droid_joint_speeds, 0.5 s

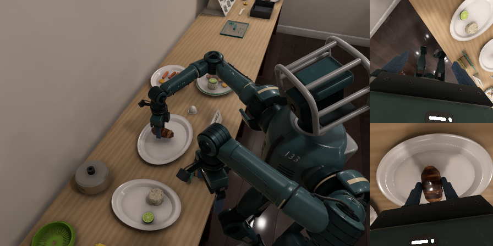R joints 117 78 -123 102 -86 83 55, 409 -436 53, 0 0 -100, -54 -84 0, 49. L joints 135 25 -103 90 -50 97 -117, 407 87 317, 0 0 -100, 0 -100 0, 110. Torso joints 358. Base. Camera 633 521 1039, -24 -68 -69, -94 33 0

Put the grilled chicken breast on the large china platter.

[-0.07, -0.02, -0.02, 0.00, -0.04, -0.09, 0.03, 0.58, 0.00, 0.00, 0.00, 0.00, 0.00, 0.00, 0.00, 0.00, 0.000, 0.000, 0.000, 0.000]
